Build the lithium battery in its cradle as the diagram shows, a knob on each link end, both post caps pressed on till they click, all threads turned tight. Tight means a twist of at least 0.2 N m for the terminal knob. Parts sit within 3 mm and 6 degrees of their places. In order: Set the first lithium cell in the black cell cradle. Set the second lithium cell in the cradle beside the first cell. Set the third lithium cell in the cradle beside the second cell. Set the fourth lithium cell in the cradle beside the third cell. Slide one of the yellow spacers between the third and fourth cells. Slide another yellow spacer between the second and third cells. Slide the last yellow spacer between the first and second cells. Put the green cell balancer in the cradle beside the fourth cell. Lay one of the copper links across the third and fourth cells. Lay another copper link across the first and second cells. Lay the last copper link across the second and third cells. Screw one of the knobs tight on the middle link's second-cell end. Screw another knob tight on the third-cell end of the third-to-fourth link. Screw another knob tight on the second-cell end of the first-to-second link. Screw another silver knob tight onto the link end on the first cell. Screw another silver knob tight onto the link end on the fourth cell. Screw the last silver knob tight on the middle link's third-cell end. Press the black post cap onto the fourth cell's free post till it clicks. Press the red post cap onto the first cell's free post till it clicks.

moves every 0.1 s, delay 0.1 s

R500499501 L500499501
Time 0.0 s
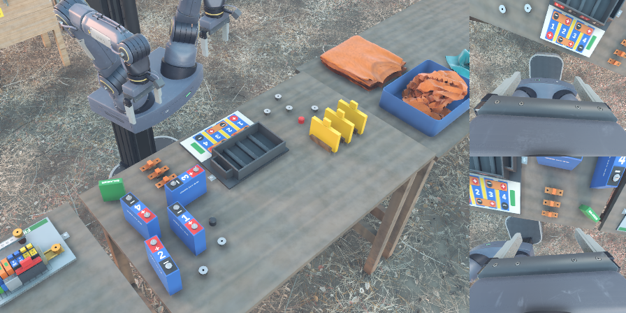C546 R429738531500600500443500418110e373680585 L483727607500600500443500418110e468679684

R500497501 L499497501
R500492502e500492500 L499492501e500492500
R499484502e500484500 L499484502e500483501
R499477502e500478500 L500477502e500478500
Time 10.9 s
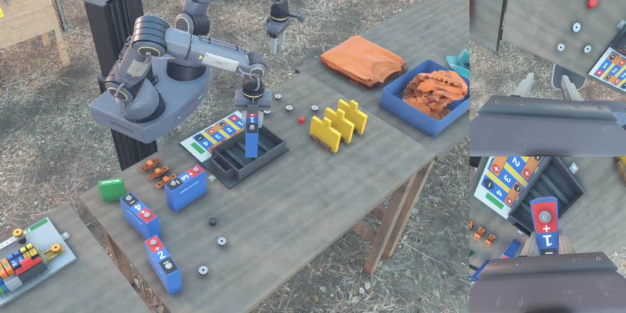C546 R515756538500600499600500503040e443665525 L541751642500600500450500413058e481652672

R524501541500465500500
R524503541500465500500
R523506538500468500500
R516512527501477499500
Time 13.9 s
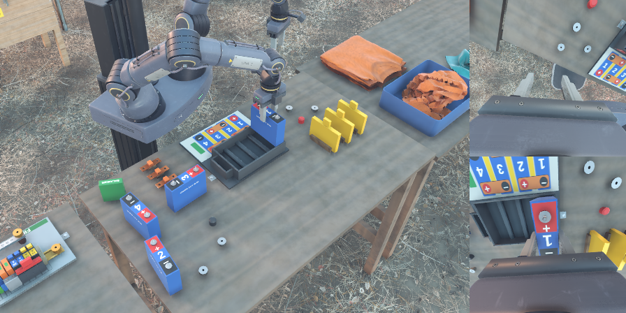C546 R529769560500600500577500564040e463678530 L541751643500600500450500413058e481652672

R499523498
R499518499
R499511499
R499504498
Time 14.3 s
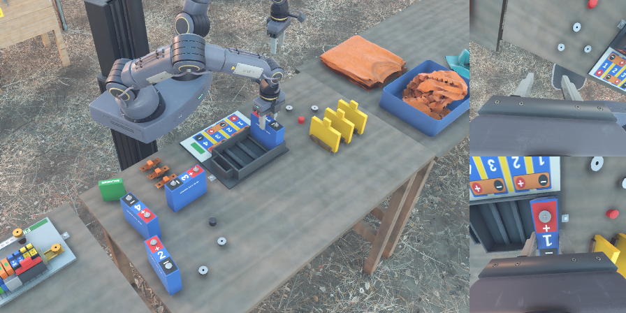C546 R529778560500600500577500564040e467681530 L542751643500600500450500413058e481652671

hold
hold
R499501498499501500510
R499501498499501500507
hold
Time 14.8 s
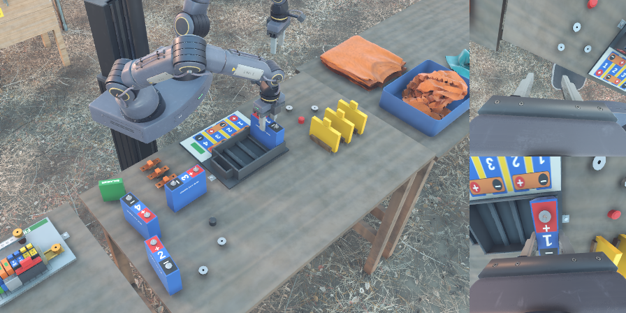C546 R529779560500600500577500564040e467682530 L541751643500600500450500413058e481652671

hold
hold
R497499501
hold
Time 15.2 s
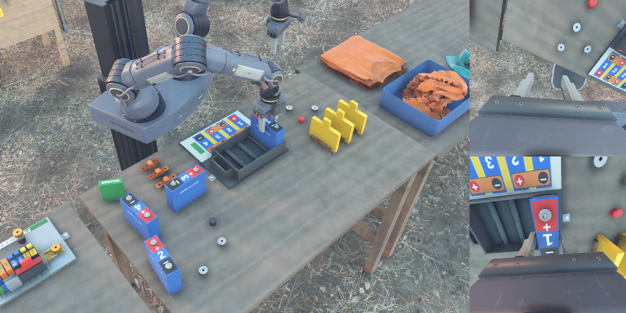C546 R529779559500600500577500564047e468682530 L542751642500600500450500413058e481652671

hold
hold
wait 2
R499487500
R499473499
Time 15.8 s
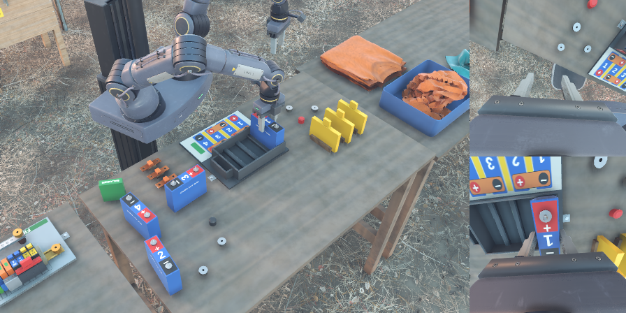C546 R529779560499600500577501564047e467682530 L541751643500600500450500413058e481652671

R496458494500504499500
R491454486500509500500
R483464473500518500500
R476481462500526500503
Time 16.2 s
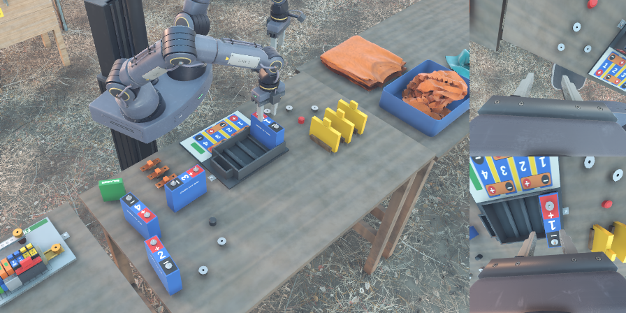C546 R527762556500600500583500557047e461675530 L541751643500600500450500413058e481652671

R473495457501529500500
R473500456501530500500
R472502455500531500500
R473501457499529500500
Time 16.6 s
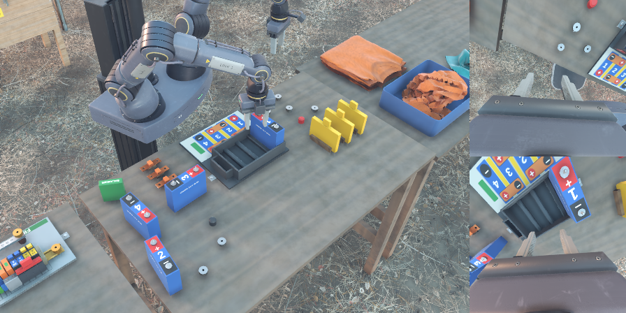C546 R516761538500600500599500517050e448669524 L541751642500600500450500413058e481652671

R473501457500530500500
R473501455500530500500
R474502455500530500500
R473502456500530501503
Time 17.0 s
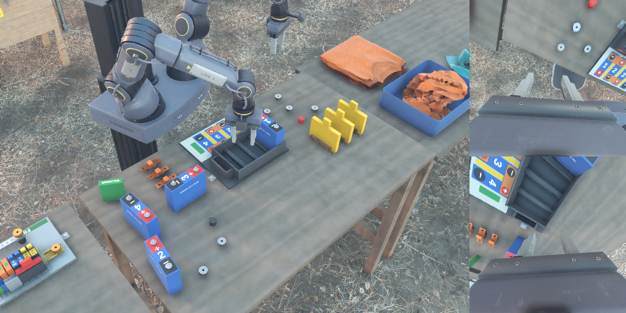C546 R505761519501600500596499474050e437665521 L541751642500600500450500413058e481652671

R473501457500530500500
R473501456500530500500
R473501456500530500500
R474501457500529500500
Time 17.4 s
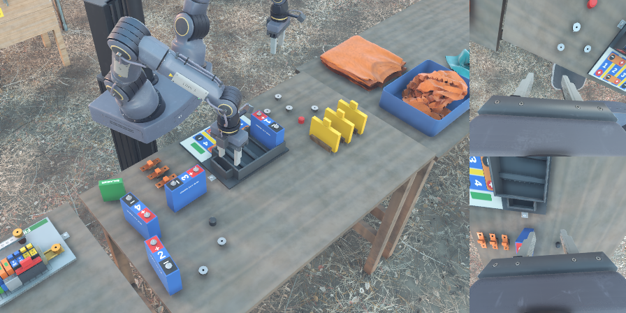C546 R494762501500600500576500435053e430664519 L541751642500600500450500413058e481652671

R474501458500529500500
R473501456499530500500
R473502456499530500500
R473502456500530500500
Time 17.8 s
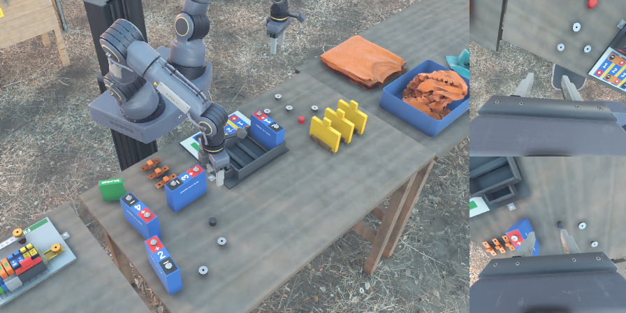C546 R484763482500600500541500409053e425664517 L541751642500600500450500413058e481652671

R474502457500530500503
R474501458500530500500
R474501458500530500500
R473501456500530500500
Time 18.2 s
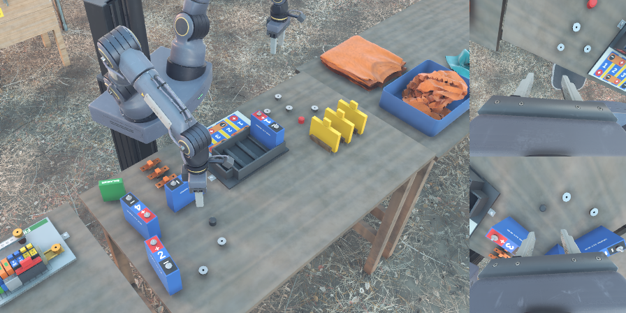C546 R473764464500600500498500400053e424666513 L541751642500600500450500413058e481652671

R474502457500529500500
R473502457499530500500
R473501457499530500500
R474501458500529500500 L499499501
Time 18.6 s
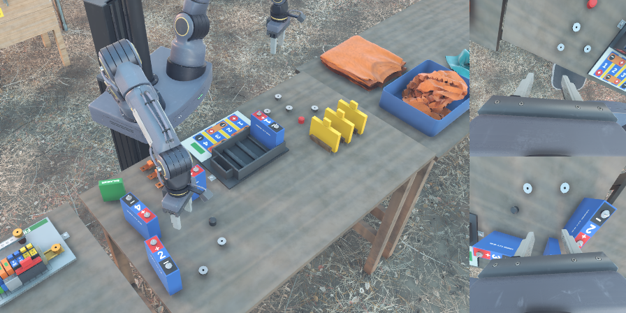C546 R462765446500600500456500410056e424672507 L541751642500600500450500413058e481652671

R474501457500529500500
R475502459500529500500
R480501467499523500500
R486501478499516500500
